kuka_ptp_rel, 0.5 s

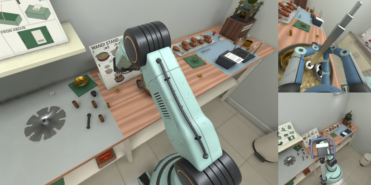R joints 3 44 90 111 -91 53, 457 -257 180, -32 -92 -21, -94 33 0, 8, tips 0 -17 145, 5 8 143, -5 8 142. Torso joints 286. Base. Head -32 52. Camera 36 170 670, 52 -33 -79, -53 -85 0

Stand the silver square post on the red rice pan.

PTP_REL {A1 -0.01, A2 0.76, A3 0.27, A4 -0.35, A5 1.49, A6 1.20}
GRIP(22.1)
